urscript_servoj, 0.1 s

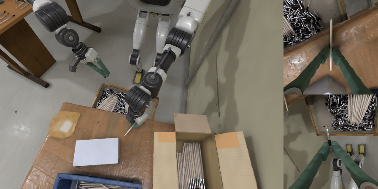R joints 123 43 -89 103 -64 12 -22, 586 -157 91, 0 49 -87, -11 -87 -48, 5. L joints 98 -16 -6 34 -9 -90 -10, 802 46 15, 10 -7 -99, 59 81 0, 8. Torso joints 310. Camera 1001 111 739, -46 -7 -89, -20 98 2
servoj([2.1506, 0.7524, -1.5589, 1.7946, -1.1171, 0.2179, -0.3759]) # right
rq_move(245) # right
servoj([1.7018, -0.2850, -0.1078, 0.5864, -0.1510, -1.5775, -0.1792]) # left
rq_move(239) # left
set_torso([0.310])

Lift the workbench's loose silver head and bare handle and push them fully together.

servoj([2.0229, 0.9250, -1.4760, 1.9787, -0.9639, 0.2411, -0.3229]) # right
rq_move(255) # right
servoj([1.7363, -0.2819, -0.0701, 0.5193, -0.2410, -1.5599, -0.3020]) # left
rq_move(236) # left
